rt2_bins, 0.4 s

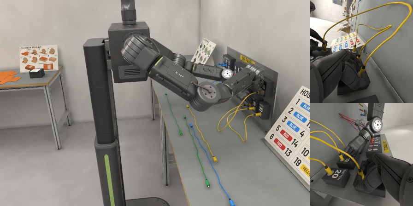R 663 -49 211, 62 5 -79, 0 100 6, 8, tips 15 24 91, 15 52 93, 6 38 53, -8 36 48, -18 35 43. L 663 74 92, 59 -8 -81, 5 100 -6, 9, tips 15 -23 90, 16 -52 93, 5 -38 53, -8 -36 47, -17 -35 42. Base. Camera 47 -1218 687, 7 92 -38, 99 -10 -5

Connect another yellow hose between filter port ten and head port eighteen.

0 127 129 129 128 128 128 213 128 129 127 128 129 128 128 127 134 128 127 133 128 127 132 128 128 128 128 128 128 211 127 127 128 126 127 128 128 129 134 128 129 133 127 129 134 128 128 128
